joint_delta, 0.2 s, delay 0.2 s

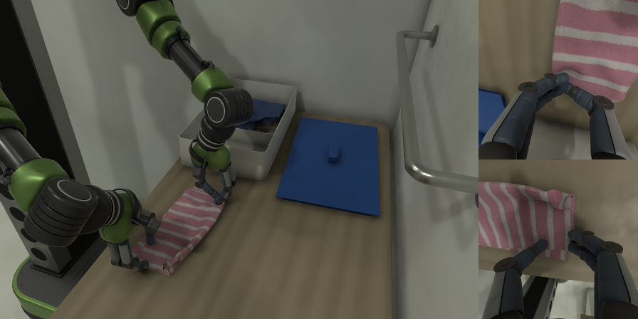R joints 24 2 76 49 -96 59, 448 -257 22, 12 20 -97, 3 -98 -20, 30, tips 0 -25 145, 12 23 146, -12 22 146. L joints -30 35 32 15 -90 27, 531 -56 18, 21 -3 -98, -98 -2 -21, 0, tips 0 9 141, 12 7 142, -12 3 143. Torso joints 690. Base. Camera 785 -626 574, -28 76 -58, 94 34 -1

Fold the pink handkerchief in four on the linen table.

R505487511499497496502t500499501i500500500m500504501 L500501499500500500500t500476485i500518488m500519488 B500500500
